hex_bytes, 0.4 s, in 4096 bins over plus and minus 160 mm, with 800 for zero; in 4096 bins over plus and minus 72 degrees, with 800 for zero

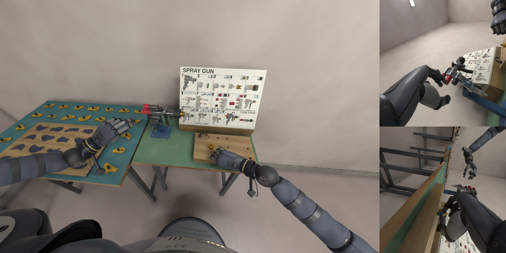R 141 543 321, -13 50 86, -99 -12 -8, 2, tips 17 34 106, 18 58 109, 6 44 66, -10 42 59, -21 41 53. L -261 405 375, 49 26 83, -61 78 12, 30, tips 15 -25 125, 24 -70 125, 6 -69 126, -10 -40 66, -21 -40 59. Base. Camera 1393, 0 74 67, 100 0 0

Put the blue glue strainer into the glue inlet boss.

7C68097DF7FC800806FFF800800800800800800800800800800800800800800800800800800800800800B1B800800800800800800800800800800800800800800800800800800
